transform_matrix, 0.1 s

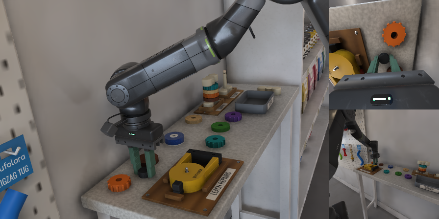R 542 348 14, 0 0 -100, 94 34 0, 30. Base. Camera -70 715 416, 76 -56 -34, -62 -78 -11
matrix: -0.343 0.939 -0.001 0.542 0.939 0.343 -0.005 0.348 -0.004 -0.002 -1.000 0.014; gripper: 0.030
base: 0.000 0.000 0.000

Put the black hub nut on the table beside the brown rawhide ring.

matrix: -0.344 0.939 0.000 0.542 0.939 0.344 -0.004 0.348 -0.004 -0.002 -1.000 0.014; gripper: 0.040
